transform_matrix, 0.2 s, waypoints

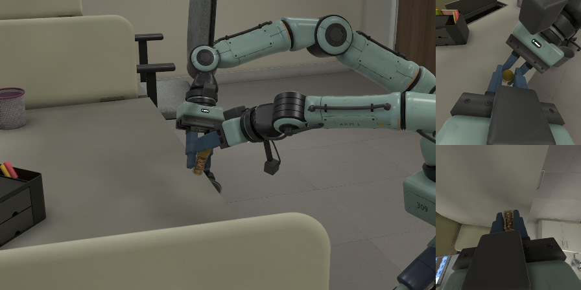R 534 -251 96, 35 48 -81, -94 23 -27, 23. L 526 -231 146, 34 -82 -46, -94 -32 -12, 26. Camera 1219 973 685, -48 -80 -36, -86 52 -1
right matrix: -0.059 -0.936 0.347 0.534 -0.846 0.231 0.480 -0.251 -0.530 -0.266 -0.806 0.096; gripper: 0.023
left matrix: 0.048 -0.939 0.340 0.526 -0.473 -0.321 -0.821 -0.231 0.880 -0.122 -0.459 0.146; gripper: 0.026

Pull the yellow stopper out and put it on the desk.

right matrix: -0.063 -0.936 0.346 0.535 -0.848 0.233 0.476 -0.252 -0.526 -0.264 -0.809 0.094; gripper: 0.013
left matrix: 0.046 -0.940 0.338 0.522 -0.468 -0.320 -0.824 -0.228 0.883 -0.120 -0.454 0.162; gripper: 0.000
